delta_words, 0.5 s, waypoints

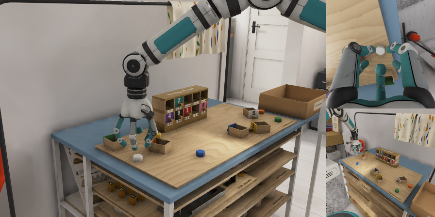R -78 410 965, 0 100 0, -89 0 45, 49, tips 0 -35 147, 33 -11 147, 24 33 147, 12 -17 93, -39 -13 147. Base. Camera 487, 0 30 96, 100 -1 0

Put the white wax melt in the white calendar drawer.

R right 1 down 49 away 1t500500499i500500500m500500500r500500500l500500499 B500500500
